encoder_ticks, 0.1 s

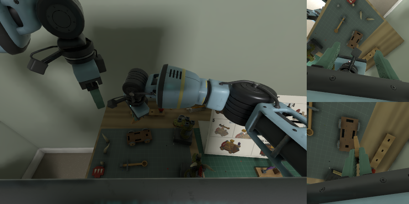R joints 84 4 -87 82 -110 83 -46, 446 73 170, 13 11 -99, 81 56 17, 7. L joints 128 39 -107 113 113 -84 -173, 380 165 362, 0 0 -100, 88 47 0, 72. Torso joints 518. Base. Camera 90 0 642, 68 0 -73, -1 -100 0
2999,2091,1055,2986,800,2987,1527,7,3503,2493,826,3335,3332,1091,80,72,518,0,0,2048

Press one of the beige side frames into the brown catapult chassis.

2978,2029,1054,2867,818,3021,1635,0,3499,2491,828,3333,3329,1090,83,72,519,0,0,2048
